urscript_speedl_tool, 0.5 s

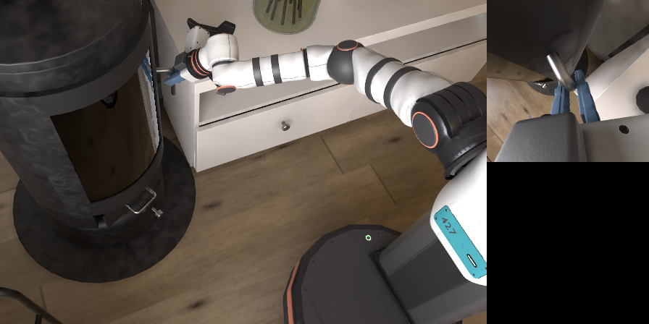R -96 910 749, -60 77 21, 9 -20 98, 14. Camera 1530, 8 87 49, 100 -10 0

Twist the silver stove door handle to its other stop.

speedl(in_tool([0.000, -0.017, -0.007, 0.36, -0.11, 0.25]), a=5)
rq_move(255)
